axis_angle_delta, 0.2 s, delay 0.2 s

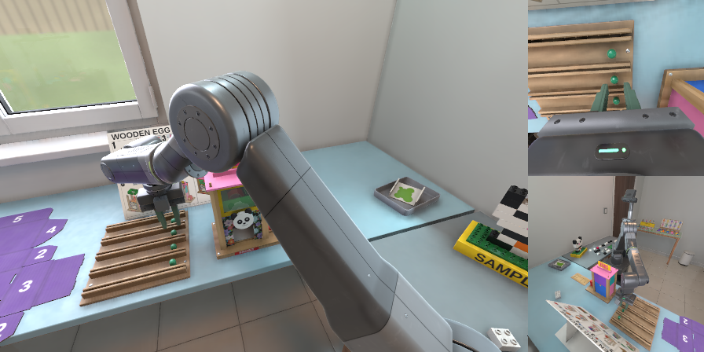R 595 369 822, 0 -1 -100, 2 -100 1, 27. Base. Camera 21 242 1303, 81 -22 -54, -29 -96 -3

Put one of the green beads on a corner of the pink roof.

position: 0.2 0.4 -0.9; rotation: 0.21 -0.02 -0.98 2.0
base: 0.0 0.0 0.0
